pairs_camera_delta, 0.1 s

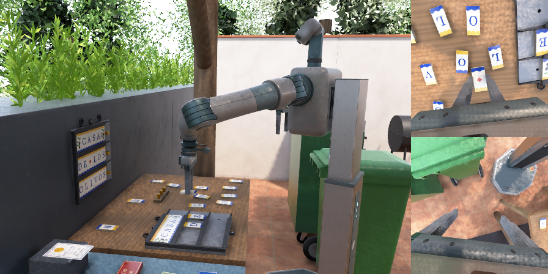R 478 -38 2078, -2 98 18, -56 14 -82, 128. L -76 243 1521, -2 98 18, -16 18 -97, 37. Base. Camera 1367, 1 -98 -18

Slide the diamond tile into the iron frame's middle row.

R: position x=+0 y=+0 z=+0 | L: position x=+22 y=+11 z=-60 rotation rx=-0.3 ry=-0.4 rz=-0.6 grip=-10 | base forward=+0 left=+0 turn_left=+0.0
